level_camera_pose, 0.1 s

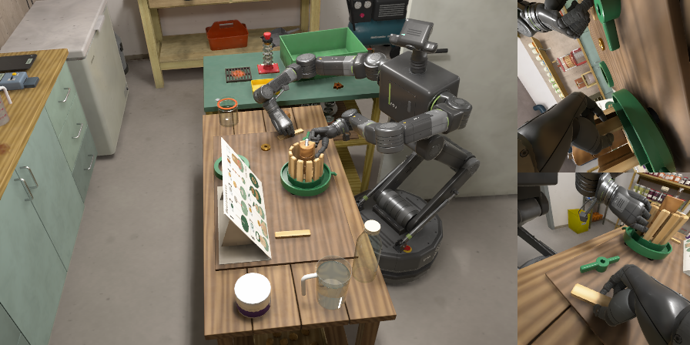R 101 1260 1712, 32 93 16, 44 0 -90, 10, tips 16 28 125, 15 61 125, 6 45 63, -10 42 56, -22 42 51. L 173 1180 1459, -40 33 -86, 90 -1 -43, 14, tips 14 -26 125, 15 -66 124, 7 -44 65, -10 -42 58, -22 -41 53. Base. Camera 1286, -2 66 75, 100 4 0
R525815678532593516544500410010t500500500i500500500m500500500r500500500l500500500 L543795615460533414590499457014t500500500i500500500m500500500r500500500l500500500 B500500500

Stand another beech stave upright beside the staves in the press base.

R525815678533593516544500410000t500516496i502488496r499500501 L543795615460533414590499457017i499495501
